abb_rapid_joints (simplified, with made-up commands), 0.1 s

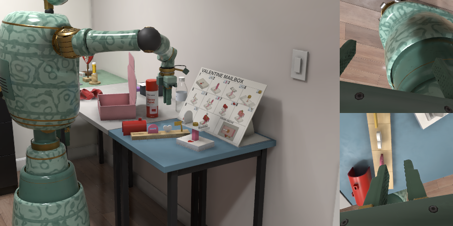R joints 107 54 -118 105 115 -84 84, 463 -297 958, 0 -1 -100, -19 -98 1, 23. L joints -34 6 -21 121 21 -99 51, 140 158 703, 0 0 -100, 0 -100 0, 110. Torso joints 357. Base. Camera -628 -1951 1484, 53 80 -28, 83 -55 0
T_ROB_R: MoveAbsJ [107.0,54.1,-117.7,104.6,115.3,-83.5,83.8], v10, fine, tool0;
T_ROB_R: g_MoveTo 23.0;
T_ROB_L: MoveAbsJ [-33.7,5.9,-20.9,121.2,21.5,-98.9,51.4], v10, fine, tool0;
T_ROB_L: g_MoveTo 110.0;
Set_torso [357.1];
Set_base [0.0,0.0,0.0];

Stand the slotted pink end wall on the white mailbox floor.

T_ROB_R: MoveAbsJ [106.0,51.3,-119.8,108.6,111.9,-79.7,95.5], v300, fine, tool0;
T_ROB_L: MoveAbsJ [-33.6,5.9,-20.9,121.0,21.5,-98.8,51.4], v10, fine, tool0;
Set_base [0.1,0.1,0.0];
